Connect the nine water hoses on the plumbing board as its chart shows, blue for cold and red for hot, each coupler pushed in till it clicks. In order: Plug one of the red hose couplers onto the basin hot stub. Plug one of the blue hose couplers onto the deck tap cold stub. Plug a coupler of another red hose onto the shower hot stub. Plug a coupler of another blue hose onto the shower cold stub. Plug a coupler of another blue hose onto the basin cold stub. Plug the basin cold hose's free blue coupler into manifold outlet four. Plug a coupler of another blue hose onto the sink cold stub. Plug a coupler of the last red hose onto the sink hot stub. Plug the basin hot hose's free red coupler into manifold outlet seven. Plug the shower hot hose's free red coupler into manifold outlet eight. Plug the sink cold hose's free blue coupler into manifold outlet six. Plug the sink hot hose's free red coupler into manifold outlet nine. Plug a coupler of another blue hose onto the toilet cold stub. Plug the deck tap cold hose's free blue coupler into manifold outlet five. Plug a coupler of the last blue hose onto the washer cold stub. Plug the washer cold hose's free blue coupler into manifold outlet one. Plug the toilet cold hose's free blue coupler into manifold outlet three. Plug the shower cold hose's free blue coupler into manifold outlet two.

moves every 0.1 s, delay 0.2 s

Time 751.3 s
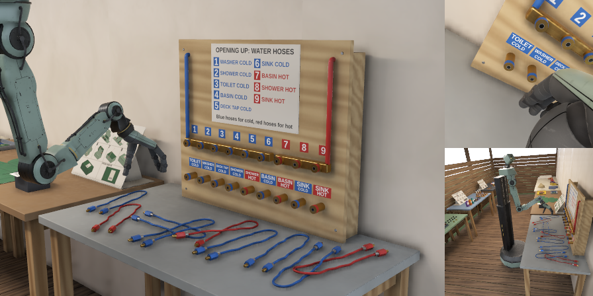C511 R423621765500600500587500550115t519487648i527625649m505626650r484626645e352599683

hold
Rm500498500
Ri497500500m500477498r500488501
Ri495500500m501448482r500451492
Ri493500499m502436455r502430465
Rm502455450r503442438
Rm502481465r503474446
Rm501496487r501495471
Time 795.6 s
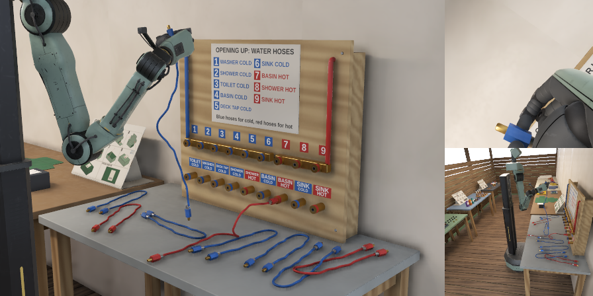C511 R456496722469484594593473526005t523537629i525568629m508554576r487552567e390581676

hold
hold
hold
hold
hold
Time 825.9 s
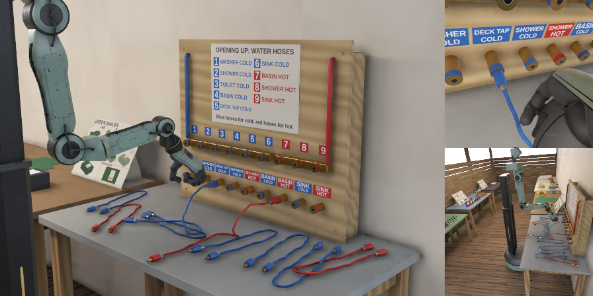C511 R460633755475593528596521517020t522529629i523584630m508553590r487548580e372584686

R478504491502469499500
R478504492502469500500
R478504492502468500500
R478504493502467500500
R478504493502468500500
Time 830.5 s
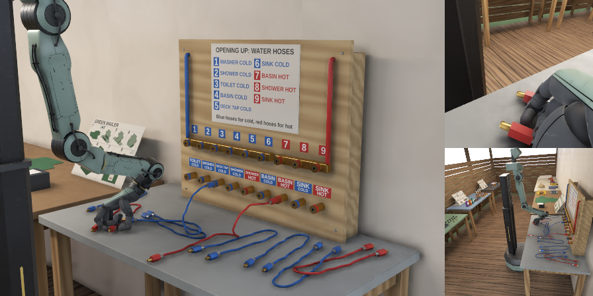C511 R401666720499588452401507514019t522530629i523583630m508553589r487548580e376583692

Rm500500502
Ri500499500
hold
hold
hold
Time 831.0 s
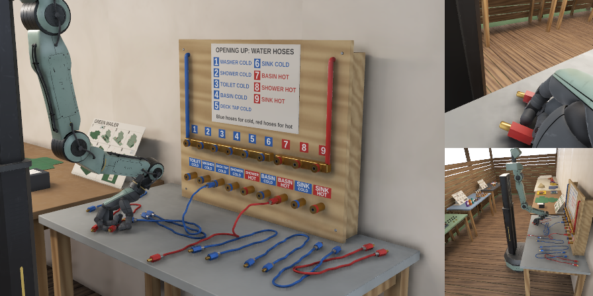C511 R401666720499588453401507514019t522530629i523583630m507552589r487548580e376583692

hold
Rm501501502
hold
hold
Rt500504500i500496500m500500501
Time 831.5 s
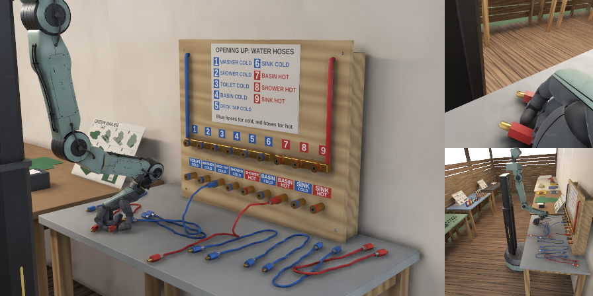C511 R401666720499588453401507514019t522530629i523583630m508552589r487548580e376583692

Rt500505500i500495500m499500500
Ri501495500
Ri500499500
Rt500502500i500501500
Rt500502500
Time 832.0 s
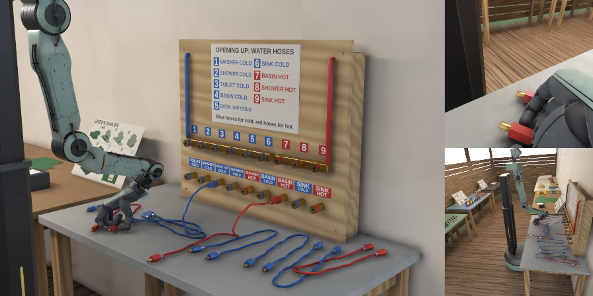C511 R401666720499588453401507514012t522534629i523578631m508552589r487548580e376583692

Rt500503500
Rt500503500
Rt500503500
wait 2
Rt500501500
hold
Rt500501500
Rt500501500
hold
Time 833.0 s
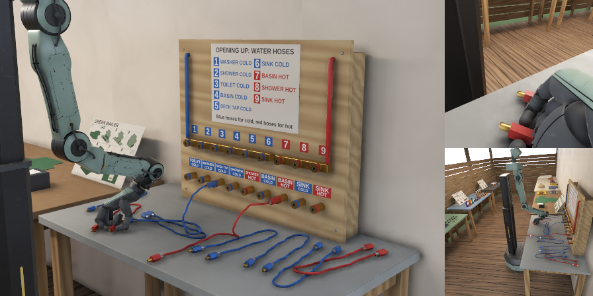C511 R402666720499588452401507514006t522540629i523579630m508552589r487548580e376583692

Rt500501500
hold
Rt500499500
Rt501507496i502491497m500500499r500500498
Rt502516491i503483492m500500496r500500496
Rt503521487i504478488
Rt502517491i502485493m500500496r500500496
Rt502514493i502488495m500500496r500500497
Rt501512495i501490497r500500497
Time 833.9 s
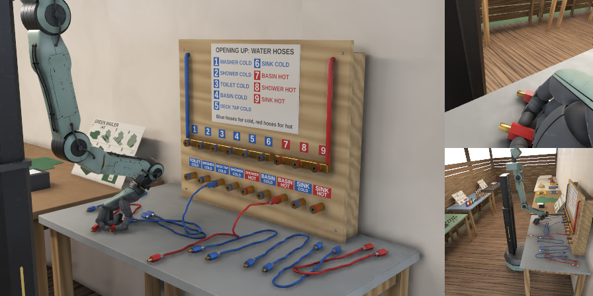C511 R401667720499588452401507514001t522542627i524574628m508552584r487548575e376583692

Rt501508496i501493498m500500496r500501497
Rm501500496r500501497
R500495501502501497500t502510495i502491497r500501497
R500487502505502492500t501509495i501493497m500501497r500501497
R499481501507503489500
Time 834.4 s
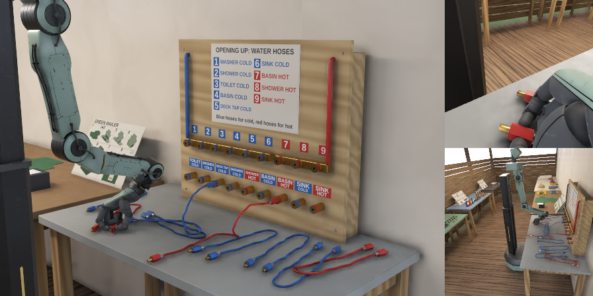C511 R402666720501589454401509515002t522542628i524574629m508552578r487549570e375583691

R498477501508503488500t502513494i502489496m500501498r500501498
R498471503508504488500t502515492i502487494r500502499
R498467505509504488500t503518490i503485493
R498463507508507488500t503520489i503484492
R499455510507514488500t504522487i504482490
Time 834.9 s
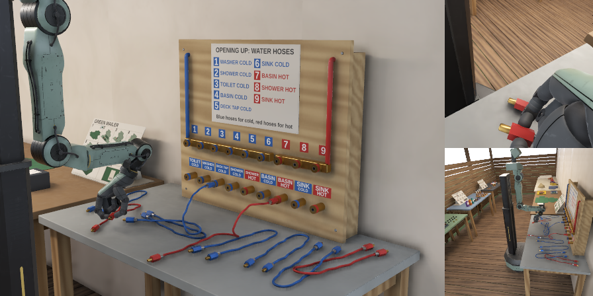C511 R402652722518593467407527524002t522542628i524573628m508554575r487552567e362584677

R500449514507520488500t504521488
R500448519507526490500t504522488i504480490
R500449522509529494500
R501447522512528498500
R500445521516525502500
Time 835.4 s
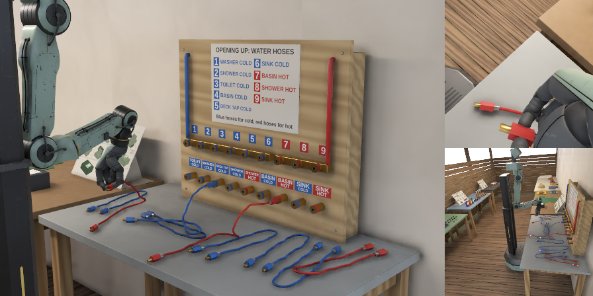C511 R401625731525593472431537562002t521543628i524573629m508554575r487552567e356583671

R498444518519521505500
R497446513520518508500
R497452508520514511500
R499457505521510513500
R502463501520509514500
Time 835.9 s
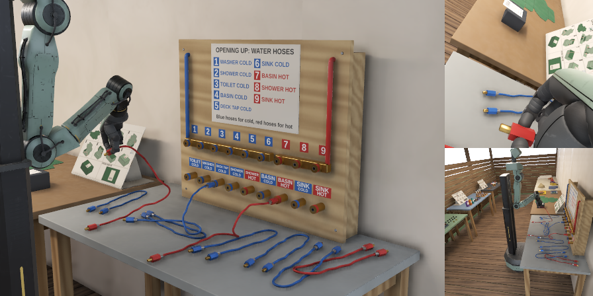C511 R399596740507600499458504590002t521543628i524573629m508554575r487552567e354583673

R505468497518508513500
R506470495517508512500
R510473491515509511500
R514477487512511511500
R517479484511512511500
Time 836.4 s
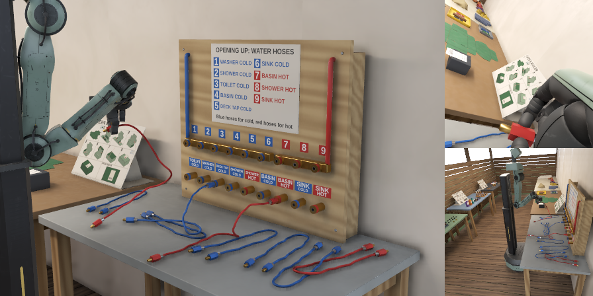C511 R401577740487594533476465591002t521543628i524573629m508554575r487552567e352583679

R521484481510514513500
R525491478508516516500
R529497475506518519500
R531503472505519522500
R532508469504520525500
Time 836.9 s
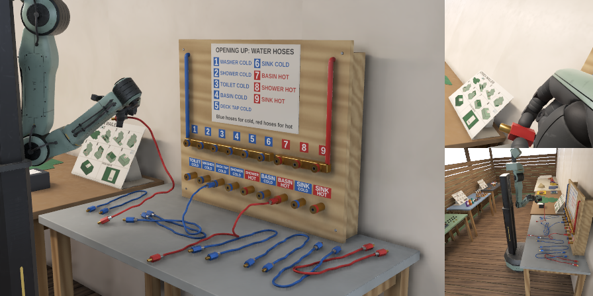C511 R412570730475581554514448584002t521543628i524573629m508554575r487552567e354583684

R532512468502521526500
R532516467501520526500
R532520467499520526500
R534522467497519527500
R537525469496517528500
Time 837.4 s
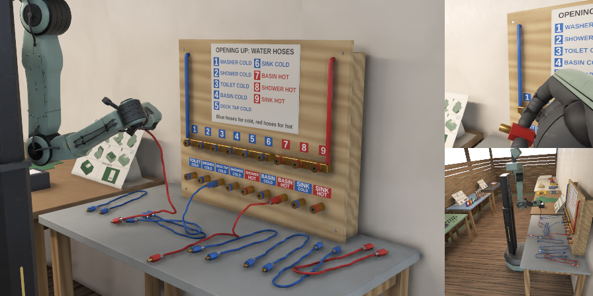C511 R429576713463562569566465567002t521543628i524573629m508554575r487552567e360584685

R540529472495517527500
R543532478494519523500
R544534485494522518500
R543537494493527512500
R540538502492530506500
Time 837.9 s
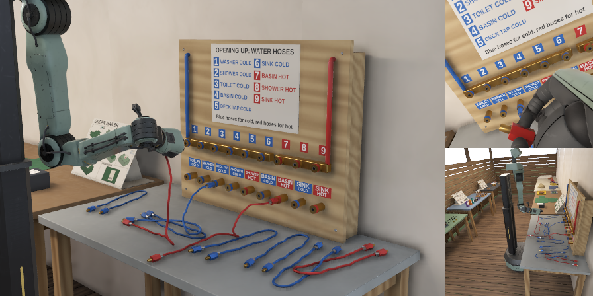C511 R451591701463549579592506539002t521543628i524573629m508554575r487552567e370584680

R535537509490530504500t506522488
R530536514489530504500
R526533516489527505500
R522529517490523505500
R521526517491521505500
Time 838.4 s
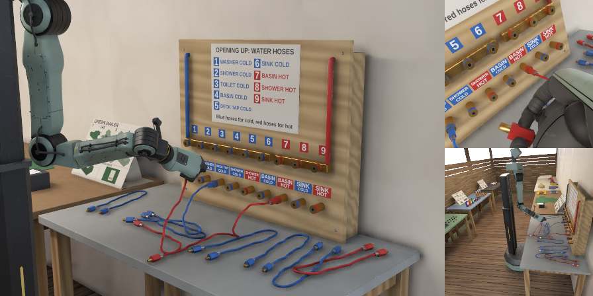C511 R471611706498560580597520487002t523542628i524573629m508554575r487552568e359584684

R520525519491519505500
R520523521491517505500
R522523524491516505500
R525524526492516506500
R528524529492516507500
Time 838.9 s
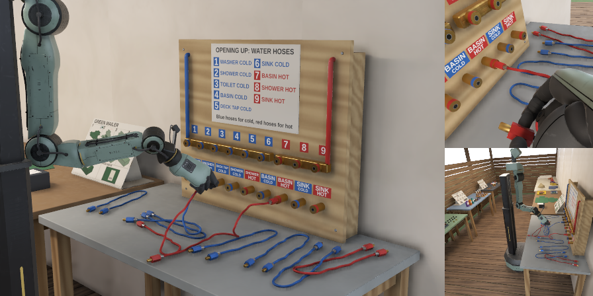C511 R483625717516573566585525453002t523542628i524573629m508554575r487552568e361584681

R532524533493514507500
R535524536494512507500
R533521534495509506500
R529516531497506503500
R524512526
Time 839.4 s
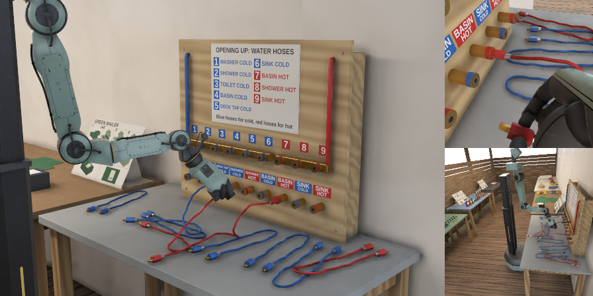C511 R500639734520582553567528431002t523542628i524573629m508554575r487552568e386582690

R519507519
R510503510500500501500
R503500501
Rt503520490i504482491m500501500
Rt502516492i502486493m500501499r500501498
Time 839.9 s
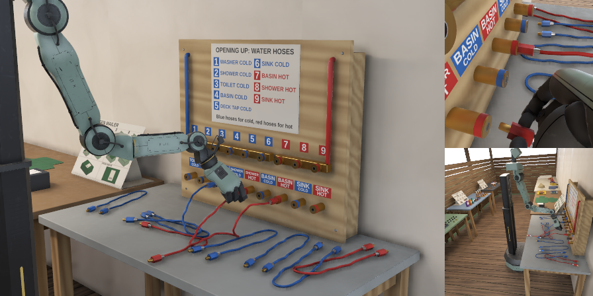C511 R509643743520583551565528429002t523542628i524573629m508554575r487552568e397578696

Rt502512495i500489495m500501498
Rt503509496i497491496m500500499
Ri501491496r500499500
Rt503511495m500500501r500499501
hold
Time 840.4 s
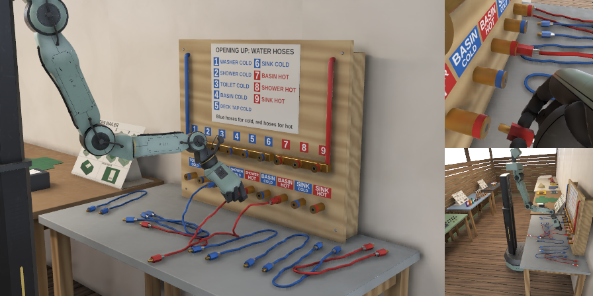C511 R509642743520583552565528429003t522541629i524573629m508554574r487553566e397578696

R500500502
R501501505
R503501507
R503501507
R502500505
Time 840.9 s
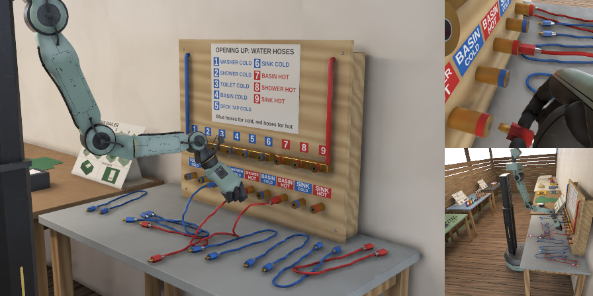C511 R509643744520583552565528430003t523541629i524573629m508555575r487552567e398578697

R502499503
R502499503499500500500
R503499503498500501500
R503498502496499504500
R502497502494497507500
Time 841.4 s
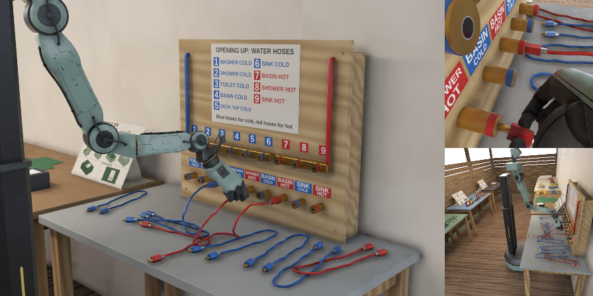C511 R511643746520584550565527429003t523541629i524573629m508555575r487552567e400577699

R503496503493497508500t502513494i502490496m500499501
R503495503492497508500t502515492i502488494
R503495504494497505500t503518491i503486493
Rt504520489i503483491
R501499503t505521488i504481490
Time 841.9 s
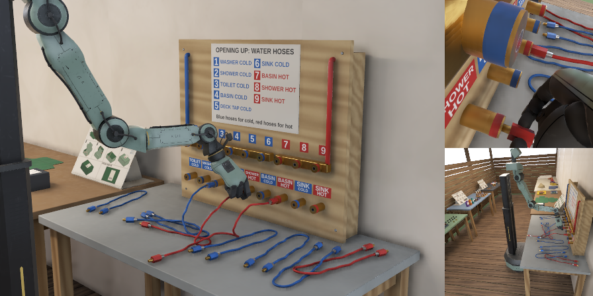C511 R511641746507591541565527429002t522542629i524574629m508554576r487552567e408573703

Rt505522487i504480489
R501499503
R502499505
R504498508i504479488
R505497510
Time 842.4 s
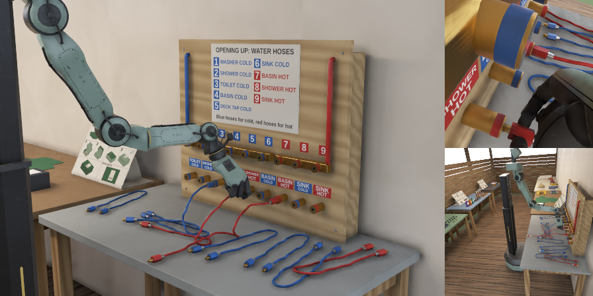C511 R511642747506591540565527429001t522543628i525574629m508554576r487552567e408572704

R505497511
R507496512
R508496514t503521487i504479489
R507496514
hold
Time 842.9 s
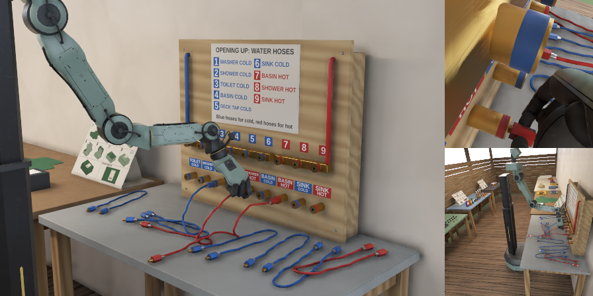C511 R512641749506591540565527429001t521544628i524575629m508554576r487552567e411571706

hold
R502498506t504518490i502480490
R501500503t502508496i500490496
R501500503t499500500i500499500
R501500503t499500500i499500500
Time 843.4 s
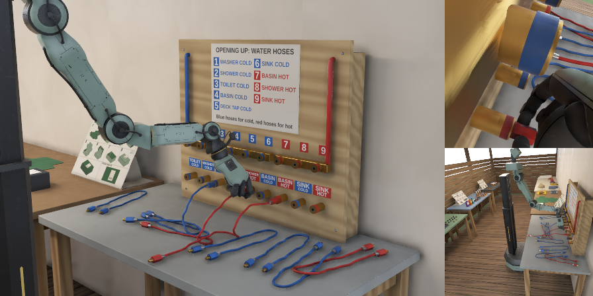C511 R512642749507591541565527429001t521545627i526575630m508554576r487552567e410571705

R501500502t500499500
R500500501i500499500
Rt501498500i501500500
R499498499t501492500i500504499m500499502r500499502
R495487491500499499500t501486501i498508499m500499507r500498506
R491477482501497498500t501489501i498509499m500498509r500499507
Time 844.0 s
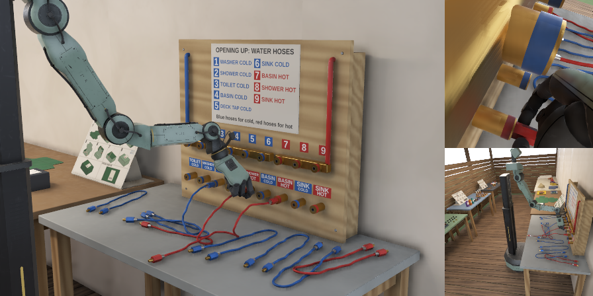C511 R513641749506591540566527429005t520542627i525578631m508554576r487552567e410571705

R483479475503494495500t501494501i498504500m500499508r500499507
R477484472504492492500i499499501m499500507r500499506
R474488471505491491500i500496501r500499505
R470490471506490491500r500499503
R465492471506490490500i500499500
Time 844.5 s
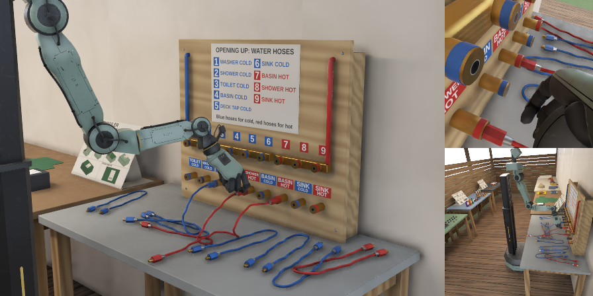C511 R505631738511589545574523437019t522530628i523585630m508552588r487549577e392580693

R465492473505491492500
R467492477504495495500m500500501
R477495485502498498500
R490499494
Rr500500501
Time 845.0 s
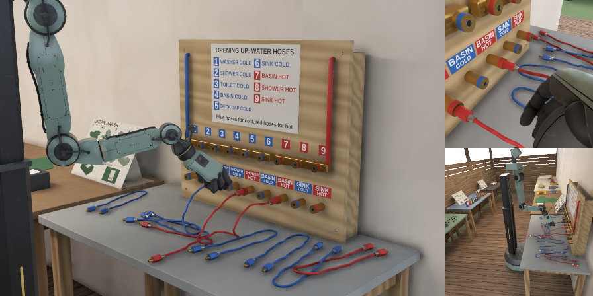C511 R488626724515583554585517450019t522530628i523583631m507552589r487548579e368584682

R501501500
hold
hold
B500500496
B500500491
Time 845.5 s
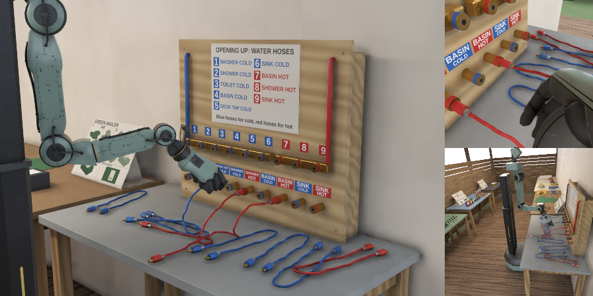C511 R487627724515583554585517450019t522530628i523583631m507552590r487548580e367584682

R500500500 B500500486
B500500481
B500500476
R500500499 B500500472
B500500468
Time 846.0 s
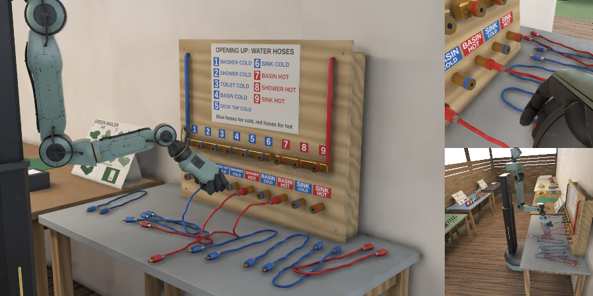C511 R489626717517583553583517446019t522530628i523583631m507552590r487548580e368584681

B500500463
B500500459
B500500456
B500500452
R500500499 B500500449
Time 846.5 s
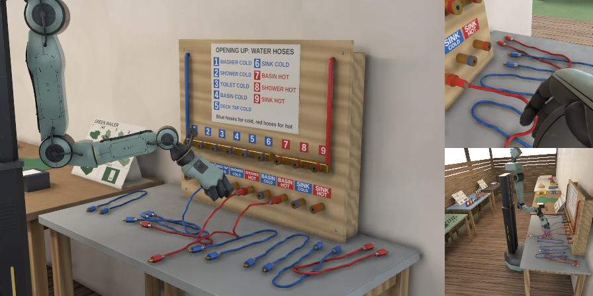C511 R495627698525583551575517436019t522530628i523583631m507552590r487548580e370584679

B500500445
B500500443
B500500440
B500500438
B500500435
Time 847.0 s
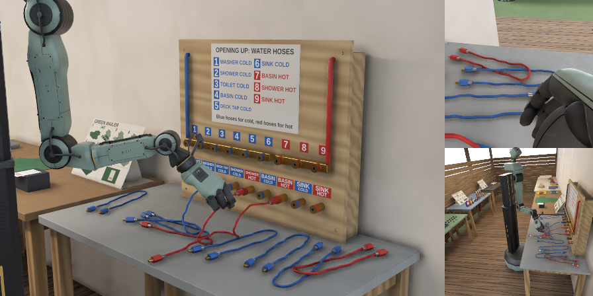C511 R498627668534583545560517422019t522530628i523583631m507552590r487548580e372584675

B500500433
B500500432
B500500431
B500500430
B500500430
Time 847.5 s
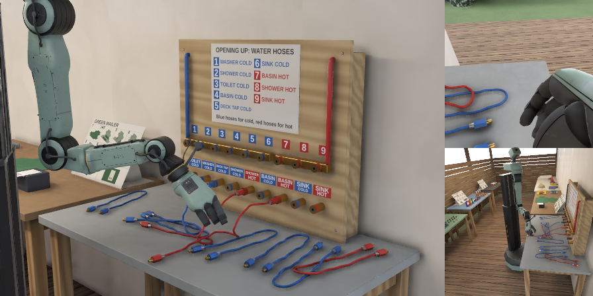C511 R493627631544583535538517409019t522530628i523583631m507552590r487548580e373584670

B500500430
B500500429
B500500430
B500500431
B500500432
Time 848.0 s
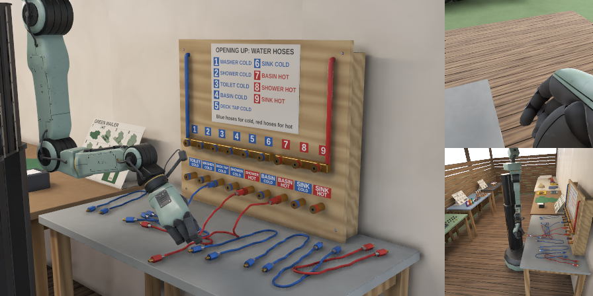C511 R478627595552583521512517402019t522530628i523583631m507552590r487548580e373584664

B500500434
B500500435
B500500437
B500500440
B500500443
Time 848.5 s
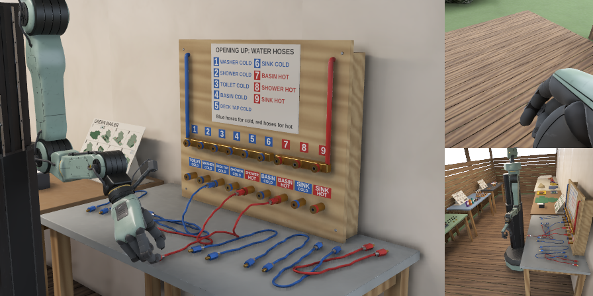C511 R456627565556583507487517402019t522530628i523583631m507552590r487548580e372584659

B500500445
B500500448
B500500452
B500500455
B500500459
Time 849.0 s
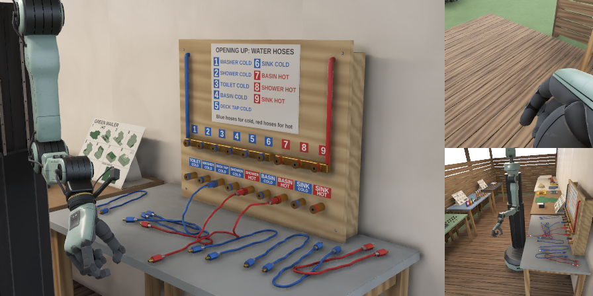C511 R432627546556583496467517407019t522530628i523583631m507552590r487548580e369584655

B500500464
B500500468
B500500472
R501499500 B500500476
B500500481
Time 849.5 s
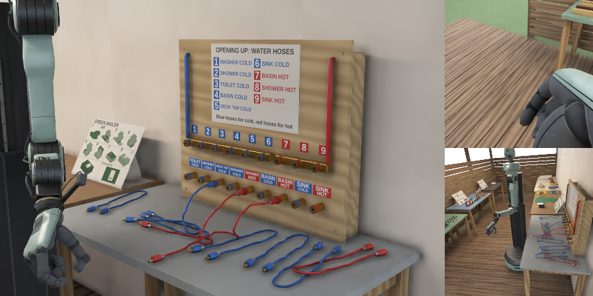C511 R414627536555583488454517413019t522530628i523583631m507552590r487548580e368584653

R501500500 B500500485
R501500501 B500500490
hold
B502500499
B507500500
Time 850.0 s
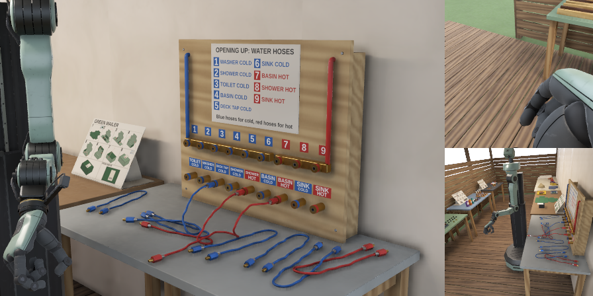C511 R406626532554583484449517416019t522530628i523583631m507552590r487548580e367584652

B515500501
B522500501
B529500500
B535500500
B541500500
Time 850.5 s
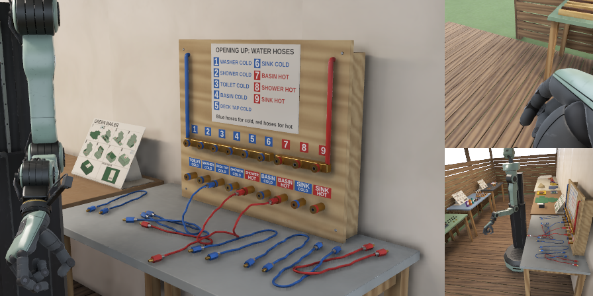C511 R411626527554583484449517416019t522530628i523583631m507552590r487548580e373584646

B547500500
B552500500
B555500500
B558500500
B561500500
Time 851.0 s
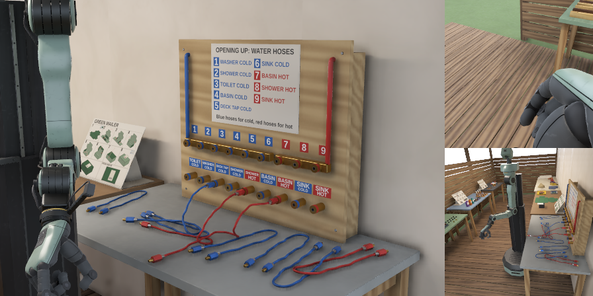C511 R429626510554583484449517416019t522530628i523583631m507552590r487548580e392584628

B562500500
B563500500
B563500501
B562500501
B560500500
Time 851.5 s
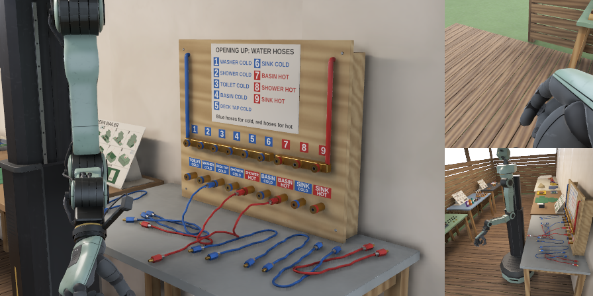C511 R454626486554583484449517416019t522530628i523583631m507552590r487548580e417584604

B558500500
B554500500
B549500500
B544500500
B539500500
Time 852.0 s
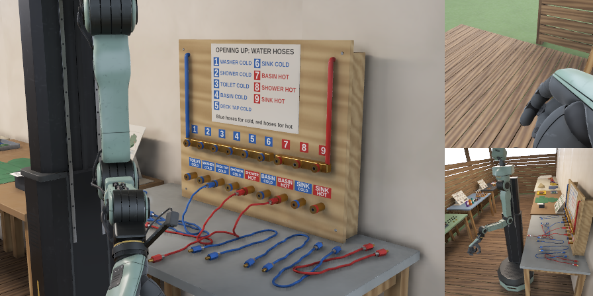C511 R476627464554583484449517416019t522530628i523583631m507552590r487548580e438584582

B533500500
B526500500
B519500500
B512500500
hold
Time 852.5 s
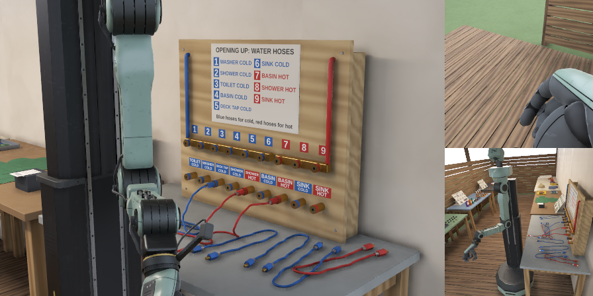C511 R490627451554583485449517416019t522530628i523583631m507552590r487548580e450584570

B500500503
B499500509
B500500517
B500500524
R502501499 B500500530
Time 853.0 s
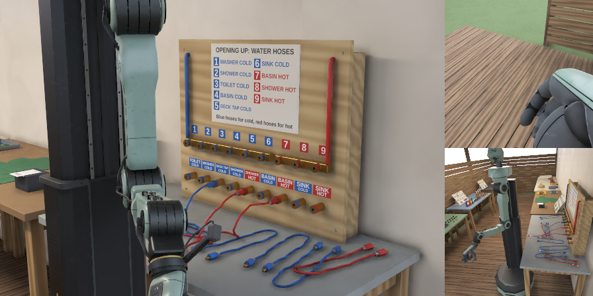C511 R493626451554583485451517415019t522530628i523583631m507552590r487548580e452584570

B500500536
B500500541
R500499501 B500500546
B500500551
B500500556
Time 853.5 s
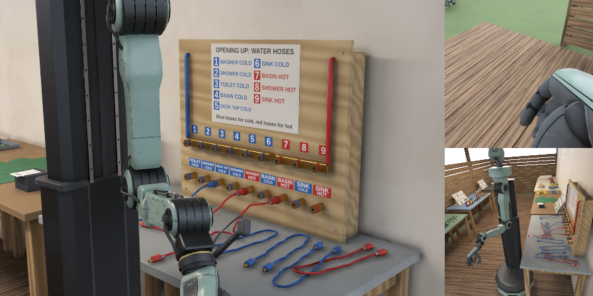C511 R510626459556583493462517409019t522530628i523583631m507552590r487548580e454584572

R501501500500499500500 B500500559
R500500501 B500500562
B500500564
B500500567
B500500568
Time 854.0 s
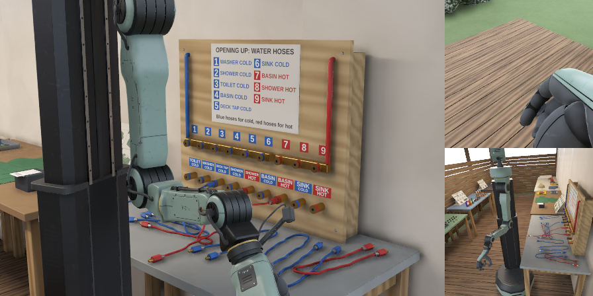C511 R537626479556583506484517403019t522530628i523583631m507552590r487548580e456584576

B500500568
B500500568
R500500500 B500500567
B500500566
B500500564
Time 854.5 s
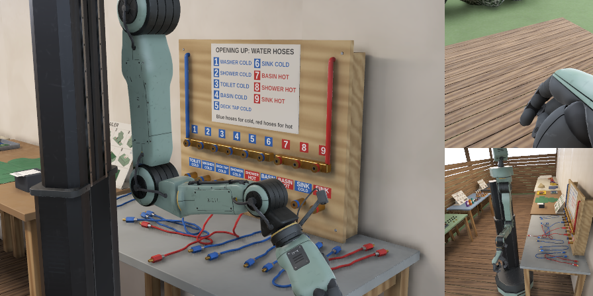C511 R560626508553583520510517402019t522530628i523583631m507552590r487548580e457584582

B500500561
B500500557
B500500553
B500500549
B500500543
